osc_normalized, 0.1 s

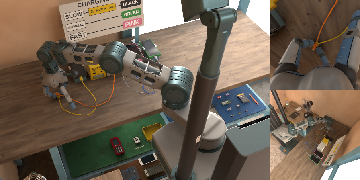R 560 486 22, 5 2 -100, -36 93 0, 17, tips 0 -18 157, 124 0 138, 0 18 157, -124 0 138. Base. Camera -489 534 1123, 62 -26 -74, -38 -92 0

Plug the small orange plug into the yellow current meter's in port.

[0.000, 0.000, -0.003, 0.000, 0.000, -0.021, 0.90, 0.000, 0.021, 0.000, 0.000, 0.000, 0.000, 0.000, -0.023, 0.000, 0.000, 0.000, 0.000, 0.000, 0.000, 0.000]
